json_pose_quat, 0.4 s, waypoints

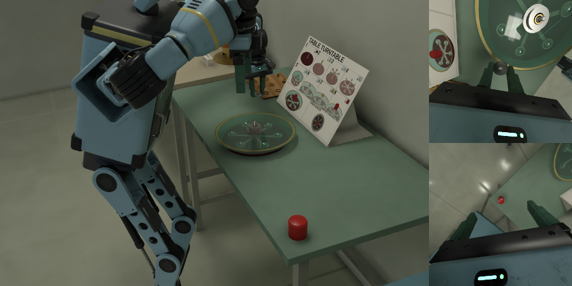R 397 -318 463, 0 0 -100, 0 100 0, 110. L 352 296 136, 0 0 -100, -85 -52 0, 29. Base. Camera 575 -1496 976, -19 84 -50, 98 18 -7
{"right": {"position": [0.397, -0.318, 0.463], "rotation": [0.002, 0.000, 1.000, -0.001], "gripper": 0.110}, "left": {"position": [0.352, 0.296, 0.136], "rotation": [0.001, 0.872, -0.489, 0.002], "gripper": 0.029}, "base": [0.000, 0.000, 0.000]}

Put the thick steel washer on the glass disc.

{"left": {"position": [0.353, 0.174, 0.137], "rotation": [0.002, 0.952, -0.307, 0.003], "gripper": 0.000}}
